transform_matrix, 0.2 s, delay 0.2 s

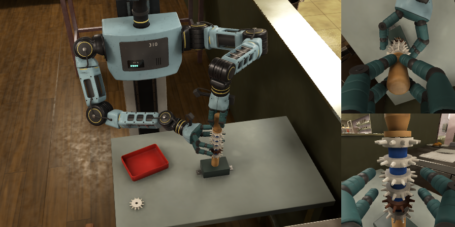R 505 212 151, 71 70 0, 70 -71 0, 65, tips 19 -41 131, 19 41 131, -19 41 131, -19 -41 131. L 508 214 263, 0 -1 -100, -89 45 0, 3, tips 18 9 132, 19 -10 131, -19 -9 132, -19 10 132. Base. Camera 1501 -86 1200, -75 10 -66, 16 99 -3
right matrix: 0.001 0.703 0.711 0.505 -0.002 -0.711 0.703 0.212 1.000 -0.002 0.001 0.151; gripper: 0.065; thumb: 0.019 -0.041 0.131; index: 0.019 0.041 0.131; middle: -0.019 0.041 0.131; ring: -0.019 -0.041 0.131
left matrix: -0.448 -0.894 0.000 0.508 -0.894 0.448 -0.006 0.214 0.005 -0.003 -1.000 0.263; gripper: 0.003; thumb: 0.018 0.009 0.132; index: 0.019 -0.010 0.131; middle: -0.019 -0.009 0.132; ring: -0.019 0.010 0.132
base: 0.000 0.000 0.000

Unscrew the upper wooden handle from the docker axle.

right matrix: 0.001 0.703 0.711 0.505 -0.003 -0.711 0.703 0.211 1.000 -0.003 0.001 0.151; gripper: 0.066
left matrix: 0.483 -0.875 0.003 0.508 -0.875 -0.483 -0.005 0.214 0.006 0.000 -1.000 0.263; gripper: 0.000; thumb: 0.019 -0.007 0.123; index: 0.019 0.013 0.119; middle: -0.019 0.015 0.119; ring: -0.019 -0.016 0.118
